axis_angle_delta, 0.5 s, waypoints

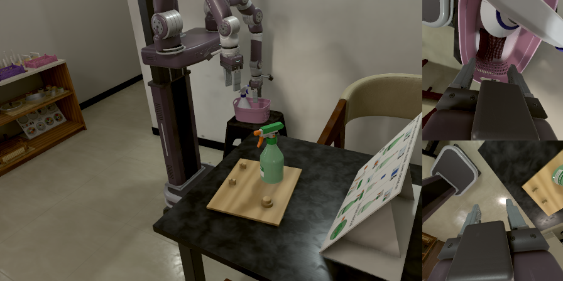R 378 -215 1004, -1 0 -100, 87 -50 0, 56. L 117 474 631, 0 2 -100, -19 98 2, 72. Base. Camera 1062 -1290 1488, -53 69 -49, 82 56 -10

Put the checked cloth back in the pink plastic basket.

right position: 0.0 0.0 0.0; rotation: 0.97 -0.22 0.06 0.1
left position: 0.1 0.0 11.8; rotation: -0.91 0.42 -0.06 0.5
base: 0.0 0.0 0.0
